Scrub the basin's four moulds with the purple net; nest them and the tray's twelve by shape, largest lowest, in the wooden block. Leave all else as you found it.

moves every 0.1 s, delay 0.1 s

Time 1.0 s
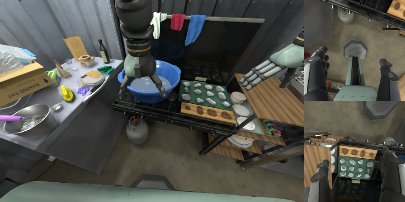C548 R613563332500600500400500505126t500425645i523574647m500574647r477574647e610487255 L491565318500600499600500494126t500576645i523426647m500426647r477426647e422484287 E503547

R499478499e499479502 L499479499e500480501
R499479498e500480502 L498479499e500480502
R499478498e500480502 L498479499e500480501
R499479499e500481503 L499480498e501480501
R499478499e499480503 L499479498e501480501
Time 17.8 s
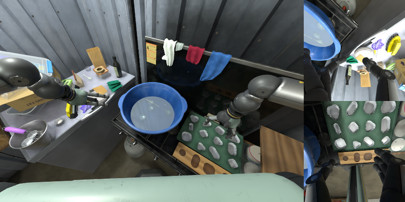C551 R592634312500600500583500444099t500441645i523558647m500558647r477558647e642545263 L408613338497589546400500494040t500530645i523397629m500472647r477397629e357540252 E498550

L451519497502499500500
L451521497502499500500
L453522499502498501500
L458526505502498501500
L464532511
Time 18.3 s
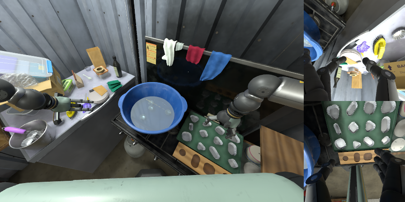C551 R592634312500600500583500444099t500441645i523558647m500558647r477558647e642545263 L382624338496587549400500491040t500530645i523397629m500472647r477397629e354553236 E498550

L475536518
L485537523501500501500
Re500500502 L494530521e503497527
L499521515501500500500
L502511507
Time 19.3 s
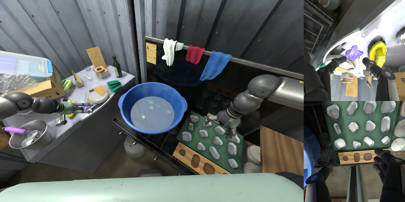C551 R592634312501600500583500444099t500441645i523558647m500558647r477558647e642545263 L372644349495587550400500490040t500530645i523397629m500472647r477397629e355552247 E498550

L501499500
hold
hold
hold
L500507504500503500500
L500515509500505500500
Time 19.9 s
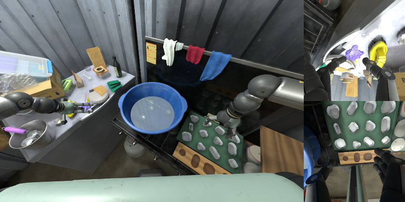C551 R592634312501600500583500444099t500441645i523558647m500558647r477558647e642545263 L372644349495587550400500490040t500530645i523397629m500472647r477397629e355552247 E498550

L500520511500506500500
L500521510500506500500
L500519508500504500500e504506514
L500514507
L500512505
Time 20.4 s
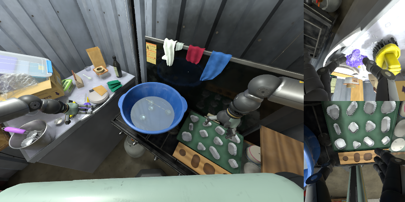C551 R592634312501600500583500444099t500441645i523558647m500558647r477558647e642545262 L372654355500587550400500500040t500530645i523397629m500472647r477397629e357553255 E498550

L500510505501500500500
L500506503
L500502500
hold
Lt500498500m500502500
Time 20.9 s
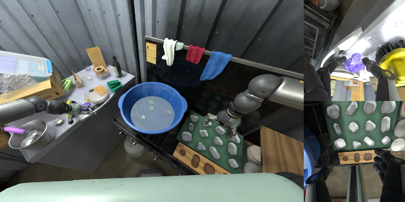C551 R592633312501600500583500444099t500441645i523558647m500558647r477558647e642545262 L372659357500587550400500500040t500530645i523397629m500472647r477397629e358555258 E498550

Lt500495500m500505500
hold
Lt500495500m500505500
Lt500495500m500505500
Lt500495500m500505500
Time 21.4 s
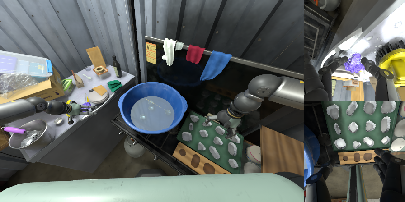C551 R592633312501600500583500444099t500441645i523558647m500558647r477558647e642545262 L372659357500586550400500500029t500525645i523397629m500478647r477397629e358555258 E498550

Lt500495500m500505500
Lt500495500m500505500
Lt500495500m500505500
Lt500495500m500505500
Lt500495500m500505500
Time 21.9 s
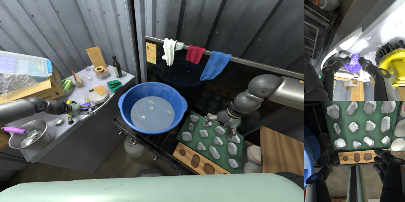C551 R592633312501600500583500444099t500441645i523558647m500558647r477558647e642545262 L372659357500586550400500500015t500518645i523397629m500485647r477397629e358555258 E498550

Lt500495500m500505500
Lt500495500m500505500
Lt500495500m500505500
Lt500495500m500506500
Lt500495500m500506500
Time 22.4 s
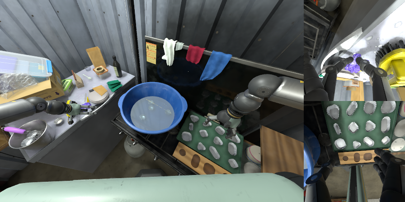C551 R592633312501600500583500444099t500441645i523558647m500558647r477558647e642545262 L372659357500586550400500500002t500511645i523397629m500491647r477397629e358555258 E498550

Lt500495500m500506499
Lt500494500m500507499
Lt500497499m500504498
Lt500487493i500503503m500521489r500503503
Lt500476486i500505504m500537476r500505504
Lt500468479i500506505m500546464r500506505
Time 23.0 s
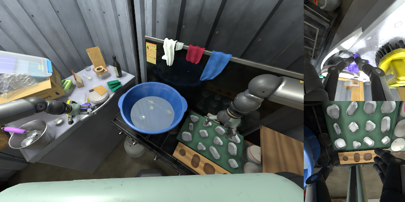C551 R592633312501600500583500444099t500441645i523558647m500558647r477558647e642545262 L372659357500586550400500500000t500510646i523399630m500493648r477399630e358555258 E498550

Lt500469480i500506505m500545465r500506505
Li500506505r500506505
Lt500469480i500507505r500507505
Li500507504r500507504
L501497499i500507504r500507504
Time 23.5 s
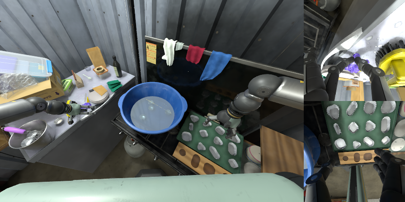C551 R592633312501600500583500444099t500441645i523558647m500558647r477558647e642545262 L372659357500586550400500500000t500509646i523408638m500494648r477408638e358555258 E498550

L501491498i500507504r500507504
L500483496i500507504r500507504
L500477495i500507504r500507504
L500474494i500506503r500506503
L500472494i500505502r500505502
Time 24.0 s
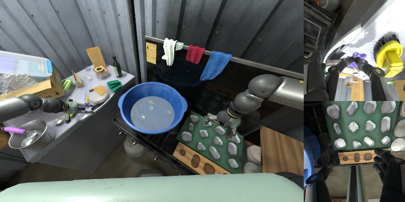C551 R592633312501600500583500444099t500441645i523558647m500558647r477558647e642545262 L372650355500586550400500500000t500509646i523420644m500494648r477420644e356553253 E498550

L501472494
L501475495
L500480496
L500488497
L500496498
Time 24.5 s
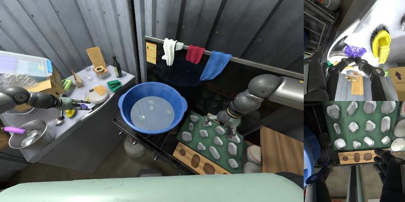C551 R592633312501600500583500444099t500441645i523558647m500558647r477558647e642545263 L372639354500586550400500500000t500509646i523423645m500494648r477423645e355552248 E498550

hold
hold
hold
hold
R490500507502500500500 L511497495500503500500
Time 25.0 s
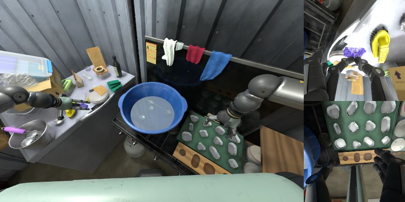C551 R592633312501600500583500444099t500441645i523558647m500558647r477558647e642545263 L372639353500586550400500500000t500509646i523423645m500494648r477423645e355552248 E498550

R478501517503499500500 L523494491500506500500
R468501525505499499500 L534491488500509500500
R462501530506499499500e477484545 L542489485500511500500
R460501532506499500500e473485545 L546488483500512500500
R460501532507498500500e471489542 L546489482500513500500
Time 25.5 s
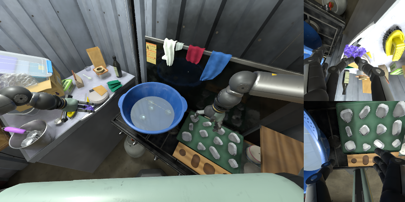C551 R575635326502600509584503446099t500441645i523558647m500558647r477558647e631539282 L391635347508587549401500517000t500509646i523423645m500494648r477423645e355552245 E498550

R460501531507498500500 L547488482500513500500
R460501531507499500500 L547487483500513500500
R460502531507499500500 L547488483500513500500
R460502532507499500500 L546489483500513499500
R460501533507499500500 L547489483500512499500e504492515
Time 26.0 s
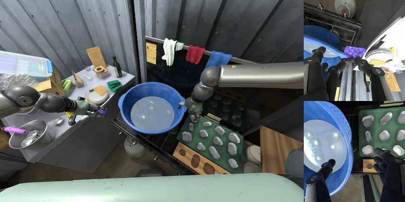C551 R553636344502598521585509449099t500441645i523558647m500558647r477558647e613537302 L416629338520586546408500540000t500509646i523423645m500494648r477423645e355551247 E498550

R459501532507498500500 L545489483500512500500
R460501532507498499500 L537490486500510500500
R460501532506499499500e457501523 L528493489499508500500
R460501532507499500500e457502520 L516495494
R460501532507498500500e458504517
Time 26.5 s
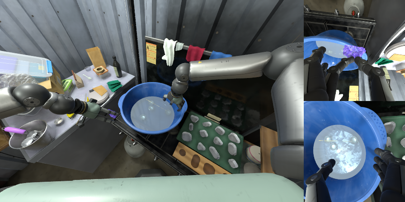C551 R530637362503595532587514452099t500441645i523558647m500558647r477558647e591537316 L433625331527587542416500554000t500509646i523423645m500494648r477423645e357548255 E498550

R460501532507498500500
R461501530507499500500
R467500526506499500500
R475500520505499500500
R487500511
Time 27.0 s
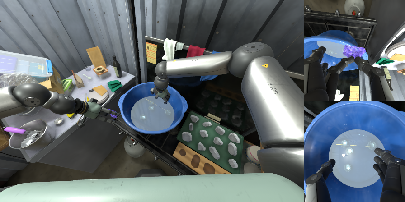C551 R513638376502591540588517456099t500441645i523558647m500558647r477558647e574540321 L433625331527587542416500554000t500509646i523423645m500494648r477423645e358548255 E498550

hold
hold
hold
R501499499
hold
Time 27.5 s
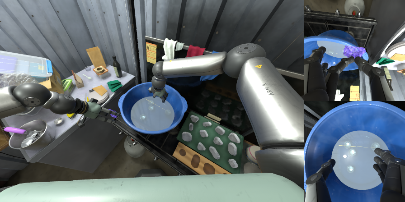C551 R510638378502591542588518456099t500441645i523558647m500558647r477558647e570541322 L433625331527587542416500554000t500509646i523423645m500494648r477423645e357548255 E498550

R502499499
hold
hold
hold
hold
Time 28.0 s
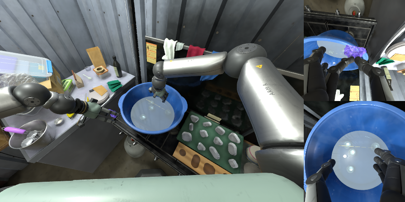C551 R510638378502591542588518456099t500441645i523558647m500558647r477558647e570541322 L433625331527587542416500554000t500509646i523423645m500494648r477423645e357548255 E498550

hold
hold
hold
hold
hold
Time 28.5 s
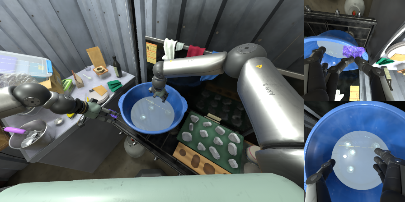C551 R511638378502591542588518456099t500441645i523558647m500558647r477558647e570541322 L433625331527587542416500554000t500509646i523423645m500494648r477423645e357548255 E498550

hold
R497509493499500503500t500502500i500498500m500498500r500498500
R493520487497501506500t500506500i500495500m500495500r500495500
R489531480495502509500t500509500i500491500m500491500r500491500
R484537477494503512500t500510500i500489500m500489500r500489500
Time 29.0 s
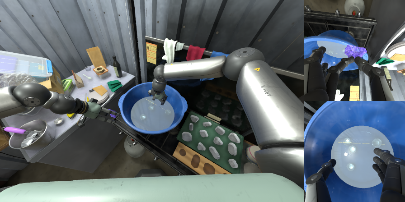C551 R508644375497592539586522455093t500444645i523555647m500555647r477555647e572544322 L433625331527587542416500554000t500509646i523423645m500494648r477423645e358548255 E498550

R483541474494503514500i500489500m500489500r500489500
R482542473494503514500t500506500i500489500m500489500r500489500
R483541473494503513500t500505500i500489500m500489500r500489500e509533496
R484540474494503513500t500506500i500488500m500488500r500488500e507532495
R487532479495502511500t500508500i500488500m500488500r500488500
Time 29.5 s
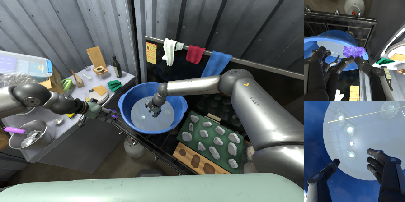C551 R498666361477593529577536446067t500454646i523538647m500538647r477538647e576561321 L433625331527587542416500554000t500509646i523423645m500494648r477423645e357548255 E498550

R490524484496501508500t500509500i500490500m500494500r500494500
R495512492498501505500t500509500i500495500m500495500r500495500
R499504496t500510500i500496500m500496500r500496500
Ri500499500m500499500r500499500
Rt500508498i500495499m500494499r500494499
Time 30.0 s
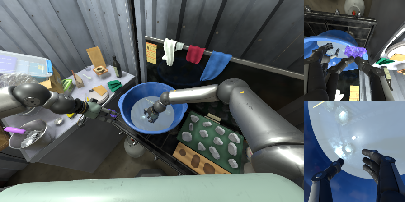C551 R494675356468591525571541443045t500466646i523527647m500528647r477528647e579570319 L433625331527587542416500554000t500509646i523423645m500494648r477423645e357548255 E498550

Rt500502500i500499500m500498500r500498500
Rt500504500m500499500r500499500
Rt500508498i500497499m500497499r500497499
Rt500501500i500499500m500499500r500499500
R500501500t500502500i500496500m500496500r500496500
